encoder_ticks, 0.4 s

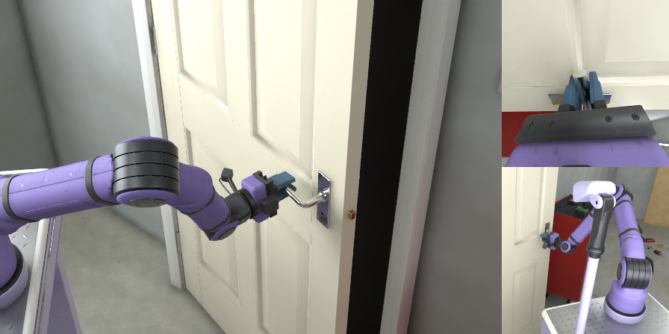R joints 24 59 38 119 -30 -66 58, 896 93 1020, 86 51 0, -8 13 99, 16. Camera 742 -1261 2306, 4 74 -67, 100 -8 -3
2319,2720,2485,3397,1706,1302,2704,16

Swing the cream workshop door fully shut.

2250,2754,2436,3257,1623,1373,2654,0
